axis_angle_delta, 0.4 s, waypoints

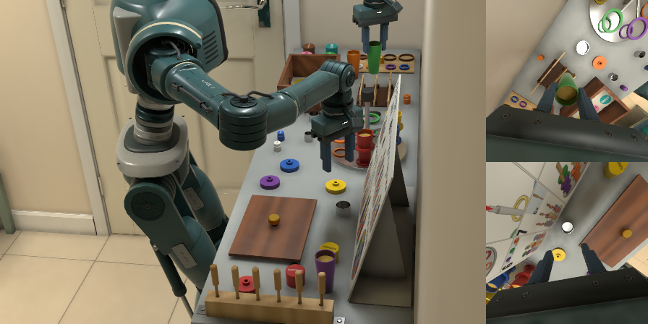R 402 -266 128, 0 1 -100, -83 -56 -1, 54. L 556 220 186, -1 0 -100, -96 -28 1, 39. Base. Camera 251 -1705 1009, -4 86 -52, 100 -1 -8

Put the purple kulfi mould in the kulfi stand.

right position: -3.3 -16.1 -0.6; rotation: -0.04 -0.01 -1.00 5.4
left position: -3.0 -15.2 -1.0; rotation: -0.88 0.29 -0.38 0.2; gripper: 2.9
base: 0.0 0.0 0.0
